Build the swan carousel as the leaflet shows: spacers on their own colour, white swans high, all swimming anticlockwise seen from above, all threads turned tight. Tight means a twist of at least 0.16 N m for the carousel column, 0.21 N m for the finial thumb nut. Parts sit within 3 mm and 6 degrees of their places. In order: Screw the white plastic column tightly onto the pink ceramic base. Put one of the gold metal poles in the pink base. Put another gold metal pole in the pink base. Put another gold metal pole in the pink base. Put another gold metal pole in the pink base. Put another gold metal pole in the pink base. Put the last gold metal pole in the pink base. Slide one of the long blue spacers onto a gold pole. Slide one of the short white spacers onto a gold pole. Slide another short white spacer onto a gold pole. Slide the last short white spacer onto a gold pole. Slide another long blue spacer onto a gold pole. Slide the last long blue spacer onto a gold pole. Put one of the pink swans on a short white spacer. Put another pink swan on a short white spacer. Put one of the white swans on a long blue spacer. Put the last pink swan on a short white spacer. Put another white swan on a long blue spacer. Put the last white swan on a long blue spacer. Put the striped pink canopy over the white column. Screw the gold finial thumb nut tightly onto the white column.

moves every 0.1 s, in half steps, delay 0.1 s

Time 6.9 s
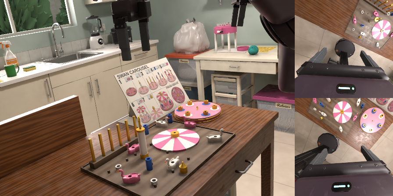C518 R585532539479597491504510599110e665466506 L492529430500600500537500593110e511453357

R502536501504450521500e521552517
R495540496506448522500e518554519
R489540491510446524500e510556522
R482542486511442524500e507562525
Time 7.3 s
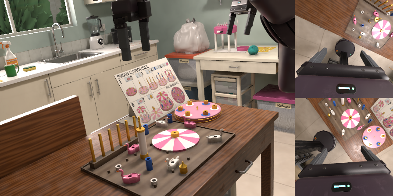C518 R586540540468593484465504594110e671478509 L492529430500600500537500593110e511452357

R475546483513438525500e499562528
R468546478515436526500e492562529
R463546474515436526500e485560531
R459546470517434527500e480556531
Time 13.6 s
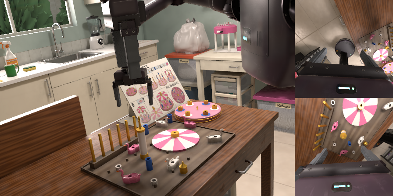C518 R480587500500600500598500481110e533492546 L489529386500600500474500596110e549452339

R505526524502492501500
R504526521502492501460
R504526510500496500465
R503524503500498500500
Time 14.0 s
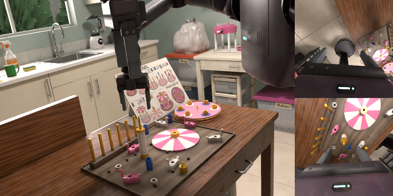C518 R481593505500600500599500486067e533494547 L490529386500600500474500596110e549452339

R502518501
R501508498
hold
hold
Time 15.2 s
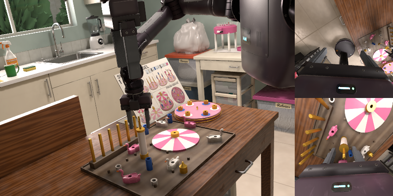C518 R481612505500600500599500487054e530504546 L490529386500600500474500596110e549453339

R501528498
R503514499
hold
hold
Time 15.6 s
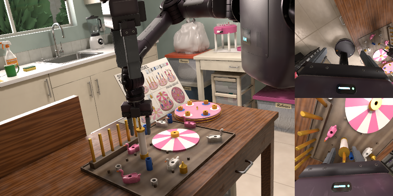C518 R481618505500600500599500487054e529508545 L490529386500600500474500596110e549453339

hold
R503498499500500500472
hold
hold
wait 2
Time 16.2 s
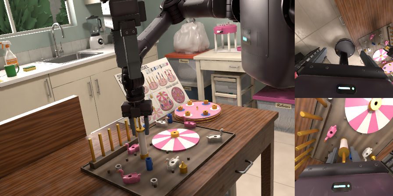C518 R481618505500600500599500487034e529508545 L490529386500600500473500596110e549453339

hold
R503498499500500500492
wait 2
R501486498
R503476499
R503468499
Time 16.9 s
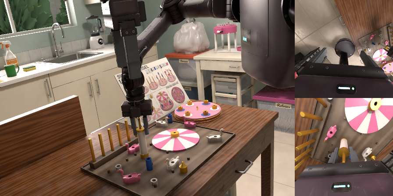C518 R481616505500600500599500487033e529507546 L490529386500600500473500596110e549453339

R506464502500502500500
R515466517500506500500
R526470537499510502500
R542474559500518500500
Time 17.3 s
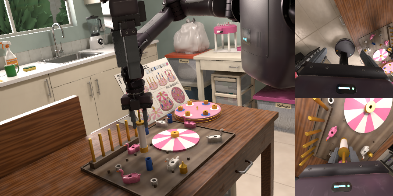C518 R482610507500600500599500485033e533505548 L490529386500600500473500596110e549453339

R556474578500524500500
R562478585500526500500
R564480585500526500500
R563482587503526499500
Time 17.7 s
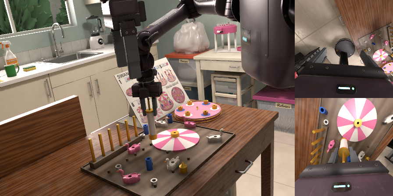C518 R493605523500600499595500468033e552506558 L490529386500600500474500596110e549453339

R561484587503526499500
R560486584500526500500
R562486585500526500500
R564488585501526498500e576502500
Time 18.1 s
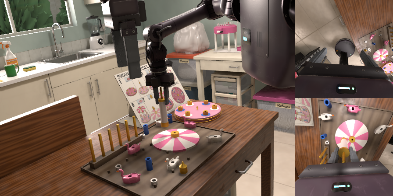C518 R507602542499600499586500450033e575511563 L490529386500600500473500596110e549453339

R564492585501526498500e564486497
R563494587500526500500e556476495
R561494587500526500500e547470492 Le497500503
R559496586502526501500e536464491
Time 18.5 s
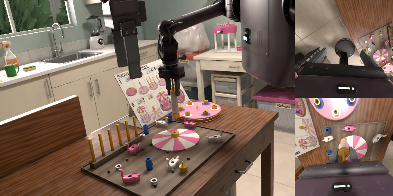C518 R523600565500600499573499431033e594508561 L490529386500600500474500596110e549452339

R561500587502526501500e530462491
R561500587502526501500e523472492
R562500585501526498500
R560502584500528500500
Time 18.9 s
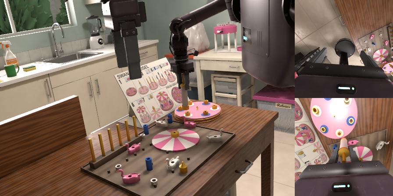C518 R535600582500600500559500420033e599502560 L490529386500600500474500596110e549453339

R561506582502526501500
R551504569502520501500
R542504555501516498500
R525508532501510498500e490510504
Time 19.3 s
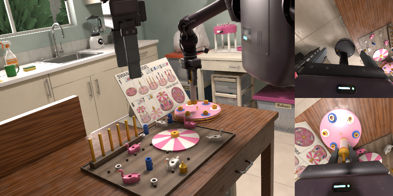C518 R547602600499600499543500410033e600501559 L490529387500600500474500596110e549452339

R512510514502506501500
R505510504
R504510500
R502506496
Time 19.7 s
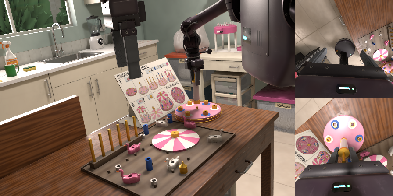C518 R550605605500600500538500407033e599502559 L490529386500600500473500596110e549452339

hold
hold
hold
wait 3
R503500499
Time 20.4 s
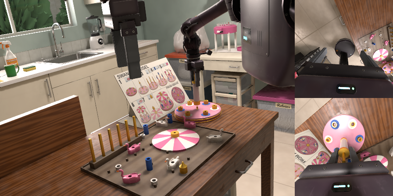C518 R550606605500600500538500407033e599502559 L490529386500600500473500596110e549452339

R501504498
R500506496
R500508496
R501508498
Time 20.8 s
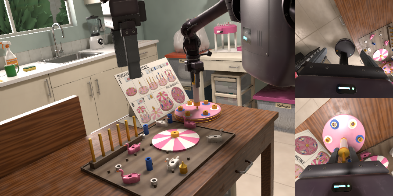C518 R550607605500600500538500407033e599503560 L490529386500600500474500596110e549452339

R503508499
R503508499
R501508498
R502508496
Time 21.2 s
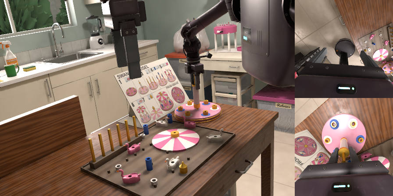C518 R550610605500600500538500407033e597503560 L490529386500600500474500596110e549452339

R502508496500500500500
R503504499
R501500498
hold
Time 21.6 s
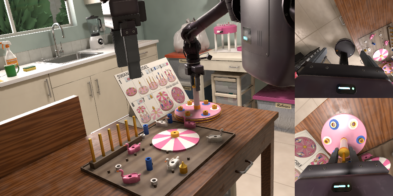C518 R550612605500600500538500407033e596503560 L490529386500600500474500596110e549452339

hold
R501500498500542500500
R501500498500586500500e504518502
R501500498500604500500
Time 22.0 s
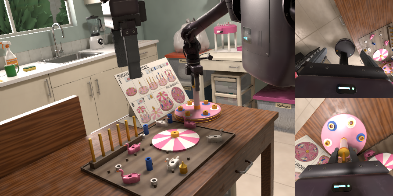C518 R550612605500600500516500401033e596504560 L490529386500600500474500596110e549452339

R501500498500606500500e504522500
R503500497500608500500
R503500497502608501500
R503500499502608501500e504522500
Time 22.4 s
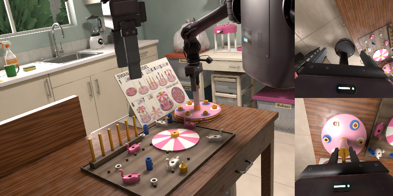C518 R550612605500600500439500421033e598508560 L490529386500600500473500596110e549453339

R503500497502608501500
R502500496502606501500
R502500496500606500500
R502500496500606500500
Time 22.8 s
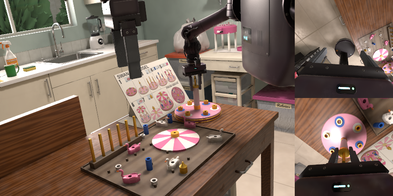C518 R550612605500600500400500492033e600512559 L490529386500600500474500596110e549452339

R502500496500608500500e498502499
R502500496500608500500e496490500
R502500496500606500500
R502500496500606500500e498502499
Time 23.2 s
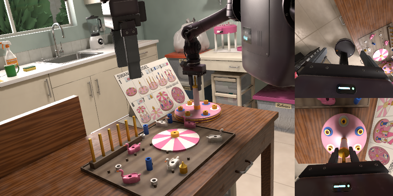C518 R550612605500600500427500568033e600513559 L490529386500600500474500596110e549452339

R502500496500608500500
R502500496500608500500e495496502
R502500496500606500500
R502500496500606500500e495498502
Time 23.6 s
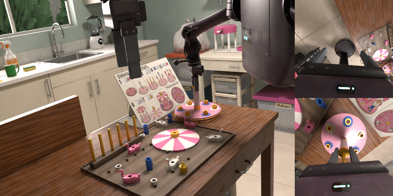C518 R550612605500600500501500600033e600513559 L490529386500600500474500596110e549452339

R502500496500606500500
R502500496500608500500e494502504
R502500496500608500500
R502500496500606500500e495494502
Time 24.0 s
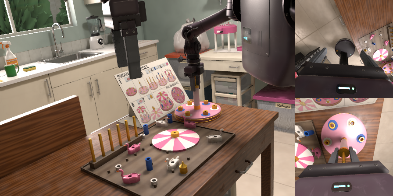C518 R550612605500600500575500567033e600514559 L490529386500600500473500596110e549452339

R501500498500606500500
R501500498500604500500
R501500498500594500500
R501500498500558500500e498516499
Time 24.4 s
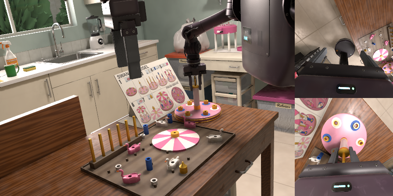C518 R550612605500600500600500493033e601514559 L490529386500600500474500596110e549452339

hold
hold
R501500498500500500500
hold
R501498498
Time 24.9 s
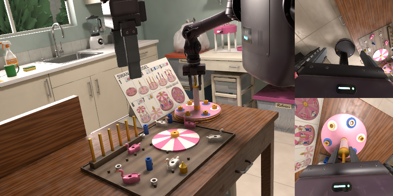C518 R550612605500600500597500476033e601516559 L490529386500600500473500596110e549452339

hold
hold
hold
R501496498500500500500
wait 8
R501498498500500500512
hold
hold
hold
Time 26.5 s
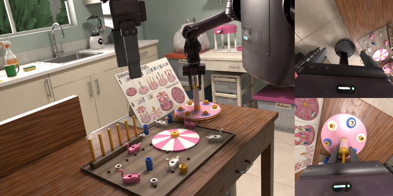C518 R550612605499600500597500475037e601516559 L490529386500600500473500596110e549452339

R505498498
hold
hold
hold
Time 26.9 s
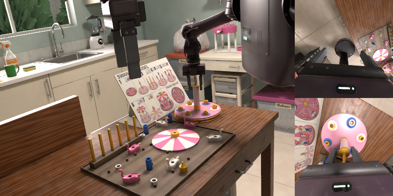C518 R550612605500600500597500475045e601516558 L490529386500600500473500596110e549452339

hold
R501500498500462500500
R501500498500422500500
R501498498500404500500
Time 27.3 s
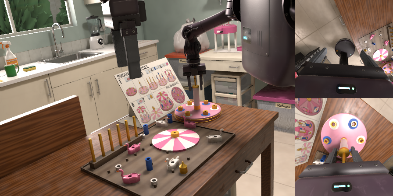C518 R550612605500600500600500496045e601516559 L490529386500600500473500596110e549452339

R502498496500398500500e489484506
R502498496500394500500
R501498498500392500500
R503498497500392500500
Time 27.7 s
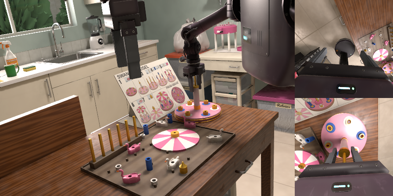C518 R550612605500600499565500576045e598510560 L490529386500600500474500596110e549452339

R501496498500392500500e490484504
R503496499500394500500
R503498499500394500500
R503498497500394500500
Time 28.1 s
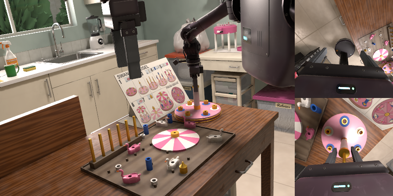C518 R550612605500600500499500600045e597507560 L490529386500600500473500596110e549453339

R502498496500394500500e490486502
R501498498500392500500
R500498500499392502500
R503498497500394500500
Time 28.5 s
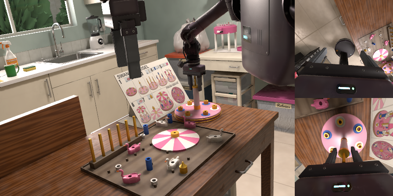C518 R550612605500600500425501566045e595502561 L490529386500600500473500596110e549452339

R503498497500394500500e491490501
R503498499500394500500
R503496499500394500500
R503496499500394500500
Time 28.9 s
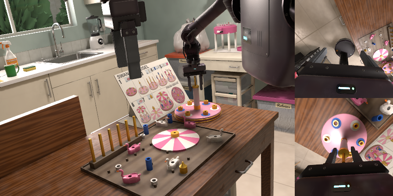C518 R550612605501600500401501490045e593499561 L490529386500600500473500596110e549453339

R503498499499392502500
R502498496499392502500e491492501
R502498496500394500500
R503498499500394500500
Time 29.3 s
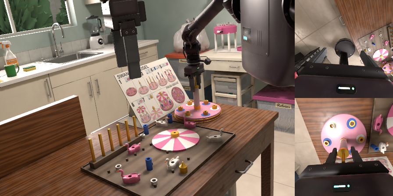C518 R550612605500600500449500414045e590495561 L490529386500600500474500596110e549452339

R503498499500394500500
R501498498500402500500
R503498499500416500500e491496501
R503498497500450500500
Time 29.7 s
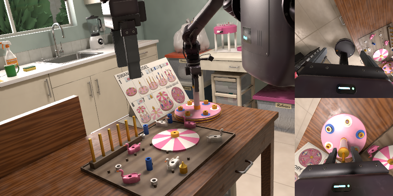C518 R550612605500600500514500401045e588492561 L490529386500600500474500596110e549452339

hold
hold
hold
R501498498499500502480
hold
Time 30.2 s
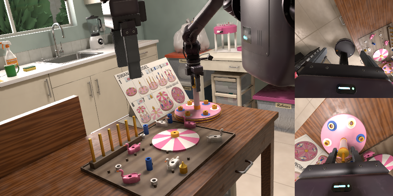C518 R550612605500600500528500404045e588492561 L490529386500600500474500596110e549452339

hold
hold
hold
hold
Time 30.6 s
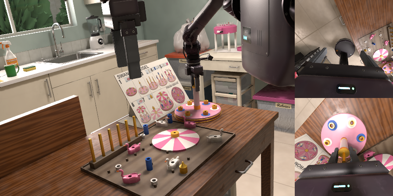C518 R550612605500600500528500404033e588492560 L490529387500600500473500596110e549452339

hold
hold
R503498497500526500500
R503498497500554500500
R503498497500580500500
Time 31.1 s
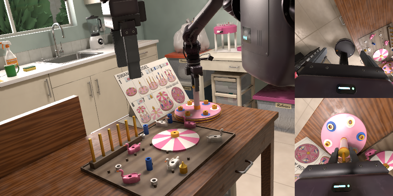C518 R550612605500600500514500401033e588492560 L490529386500600500473500596110e549452339

R504498495500598500500
R504498495500606500500
R504498495500608500500e510522502
R502498494500608500500
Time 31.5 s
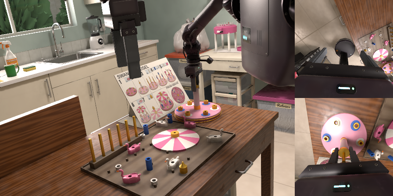C518 R550612605500600500443500418033e590494561 L490529387500600500474500596110e549452339

R502498494500608500500
R502496494500608500500
R502496494500608500500e508522501
R502496494500608500500
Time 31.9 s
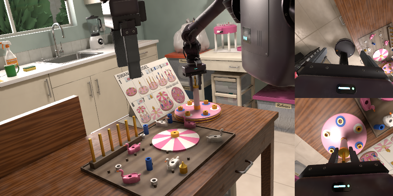C518 R550612605500600500401500486033e593497561 L490529387500600500474500596110e549452339

R502496494500608500500
R502496494500608500500
R502496496500608500500e506522500
R502496496500608500500
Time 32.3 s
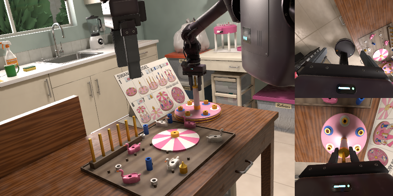C518 R550612605500600500423500564033e595501560 L490529387500600500474500596110e549452339

R502496496500608500500
R502496496500608500500
R502496496500608500500e506524500
R502496496500608500500
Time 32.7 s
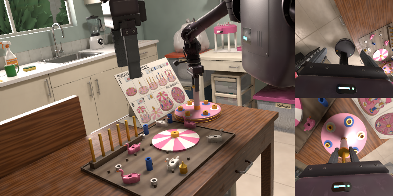C518 R550612605500600500496500600033e597505560 L490529386500600500473500596110e549453339

R501496498502606501500
R501496498502606501500
R501496498502608501500e505522498
R501496498502608501500
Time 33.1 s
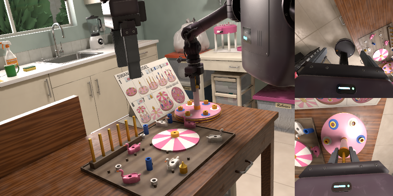C518 R550612605500600499578500563033e600511559 L490529386500600500473500596110e549452339

R501496498502604501500
R503496499502586501500e503520499
R503496499502564501500
R503496499500536500500
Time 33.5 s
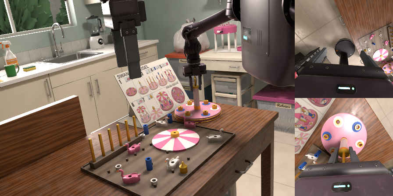C518 R550612605500600500600500507033e601514559 L490529386500600500473500596110e549452339

hold
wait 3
R503496499500500500512
hold
hold
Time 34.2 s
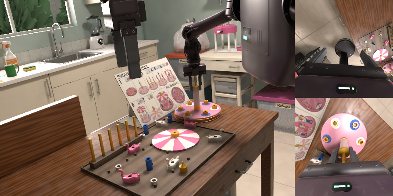C518 R550612605500600500600500497033e601515559 L490529386500600500473500596110e549452339

hold
hold
R502498496
hold
hold
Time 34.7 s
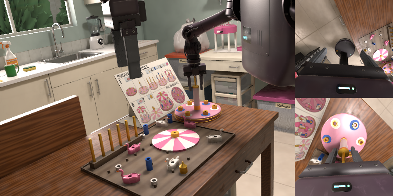C518 R550612605500600500600500497045e601515559 L490529386500600500474500596110e549452339

hold
R503498499500462500500
R503498499500424500500
R501496498500406500500e493486501
